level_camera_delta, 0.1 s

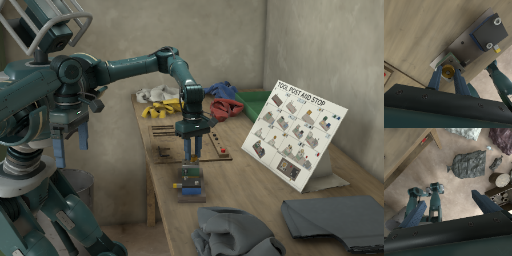R -290 460 1147, 0 100 0, -25 0 -97, 110. L 6 628 1555, 0 100 0, -81 0 -58, 29. Base. Camera 1519, 0 32 95, 100 0 0

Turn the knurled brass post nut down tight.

R500500500 L500500500500543500471 B500500500
